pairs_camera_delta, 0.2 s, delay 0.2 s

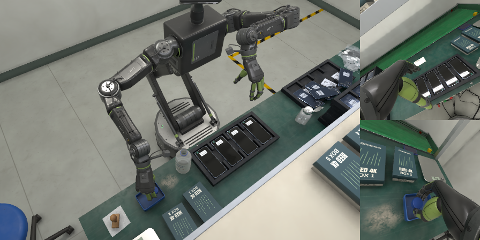R -115 307 1087, 12 56 82, 4 82 -57, 26, tips 15 25 124, 24 66 126, 6 65 125, -9 41 59, -21 41 54. L 281 -132 1087, -16 62 77, -56 -70 45, 96, tips 15 10 124, 21 -101 126, 4 -104 125, -13 -105 122, -28 -103 103. Camera 1129, 2 -57 -82

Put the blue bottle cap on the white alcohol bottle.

R: position x=+5 y=-60 z=-81 rotation rx=+0.5 ry=-12.4 rz=-18.1 grip=-15 thumb thumb_x=+2 thumb_y=+19 thumb_z=-5 index index_x=-1 index_y=-11 index_z=-3 middle middle_x=+0 middle_y=-8 middle_z=-3 ring ring_x=-1 ring_y=+1 ring_z=-2 little little_x=+0 little_y=+1 little_z=-2 | L: position x=-42 y=+70 z=+1 rotation rx=-12.2 ry=-16.1 rz=+15.5 thumb thumb_x=+0 thumb_y=+1 thumb_z=+0 index index_x=+0 index_y=-3 index_z=-1 middle middle_x=+0 middle_y=+0 middle_z=+0 little little_x=+0 little_y=+0 little_z=+0
